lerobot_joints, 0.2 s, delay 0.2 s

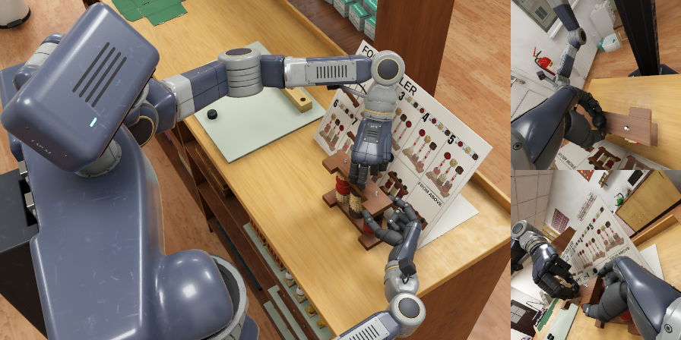R joints 39 17 -51 70 110 -52 -11, 512 0 996, -13 99 0, 99 13 0, 33, tips 15 14 124, 15 78 125, 6 45 63, -10 43 56, -22 42 51. L joints 18 73 -71 51 101 -101 -99, 513 83 1021, 0 1 -100, 68 73 1, 27, tips 15 -25 124, 24 -68 125, 6 -67 125, -10 -42 56, -22 -42 51. Torso joints 679. Base. Camera 90 -535 1972, 18 60 -78, 91 -40 -10
{"right_j1.pos": 38.9, "right_j2.pos": 16.6, "right_j3.pos": -50.7, "right_j4.pos": 70.5, "right_j5.pos": 109.8, "right_j6.pos": -52.5, "right_j7.pos": -11.3, "right_grip.pos": 34, "right_thumb_x.pos": 14.8, "right_thumb_y.pos": 13.5, "right_thumb_z.pos": 124.4, "right_index_x.pos": 15.1, "right_index_y.pos": 78.0, "right_index_z.pos": 125.3, "right_middle_x.pos": 6.2, "right_middle_y.pos": 44.7, "right_middle_z.pos": 62.6, "right_ring_x.pos": -9.9, "right_ring_y.pos": 42.8, "right_ring_z.pos": 55.9, "right_little_x.pos": -21.8, "right_little_y.pos": 41.7, "right_little_z.pos": 50.8, "left_j1.pos": 18.1, "left_j2.pos": 73.1, "left_j3.pos": -71.4, "left_j4.pos": 50.9, "left_j5.pos": 101.2, "left_j6.pos": -100.6, "left_j7.pos": -99.1, "left_grip.pos": 29, "left_thumb_x.pos": 15.2, "left_thumb_y.pos": -25.0, "left_thumb_z.pos": 124.4, "left_index_x.pos": 24.0, "left_index_y.pos": -67.5, "left_index_z.pos": 125.2, "left_middle_x.pos": 5.8, "left_middle_y.pos": -67.2, "left_middle_z.pos": 124.7, "left_ring_x.pos": -9.9, "left_ring_y.pos": -42.1, "left_ring_z.pos": 55.8, "left_little_x.pos": -21.9, "left_little_y.pos": -41.8, "left_little_z.pos": 50.6, "t1.pos": 678.9, "forward.pos": 0.0, "left.pos": 0.0, "turn_left.pos": 0.0}

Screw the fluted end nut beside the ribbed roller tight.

{"right_j1.pos": 38.8, "right_j2.pos": 16.7, "right_j3.pos": -50.6, "right_j4.pos": 70.3, "right_j5.pos": 110.0, "right_j6.pos": -52.5, "right_j7.pos": -11.4, "right_grip.pos": 19, "right_thumb_x.pos": 16.0, "right_thumb_y.pos": 43.5, "right_thumb_z.pos": 117.4, "right_index_x.pos": 18.5, "right_index_y.pos": 48.0, "right_index_z.pos": 117.3, "right_middle_x.pos": 6.2, "right_middle_y.pos": 44.8, "right_middle_z.pos": 62.6, "right_ring_x.pos": -10.1, "right_ring_y.pos": 43.1, "right_ring_z.pos": 55.8, "right_little_x.pos": -21.4, "right_little_y.pos": 41.5, "right_little_z.pos": 51.3, "left_j1.pos": 36.0, "left_j2.pos": 64.3, "left_j3.pos": -72.1, "left_j4.pos": 78.7, "left_j5.pos": 88.0, "left_j6.pos": -75.8, "left_j7.pos": -48.8, "left_grip.pos": 39, "left_thumb_x.pos": 15.2, "left_thumb_y.pos": -20.0, "left_thumb_z.pos": 124.4, "left_index_x.pos": 24.0, "left_index_y.pos": -72.5, "left_index_z.pos": 125.2, "left_middle_x.pos": 5.8, "left_middle_y.pos": -72.2, "left_middle_z.pos": 124.7, "left_ring_x.pos": -9.9, "left_ring_y.pos": -41.1, "left_ring_z.pos": 61.8, "left_little_x.pos": -22.0, "left_little_y.pos": -40.5, "left_little_z.pos": 55.0, "t1.pos": 678.9, "forward.pos": 0.0, "left.pos": -0.1, "turn_left.pos": 0.0}
